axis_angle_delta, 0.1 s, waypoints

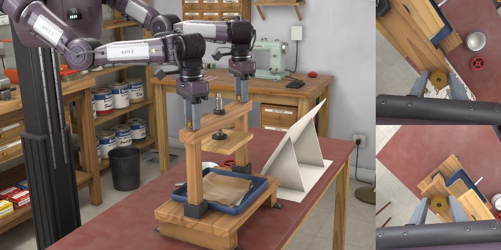R 664 -168 1090, 0 0 -100, -81 59 0, 41. L 668 146 1091, 0 0 -100, -74 68 0, 41. Base. Camera 1296 -1240 1476, -49 82 -30, 86 51 -4

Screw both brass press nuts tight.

right position: 0.0 0.1 0.1; rotation: 0.01 -0.01 1.00 26.5
left position: -0.1 -0.1 0.0; rotation: 0.00 0.00 1.00 26.5
base: 0.0 -0.1 0.0
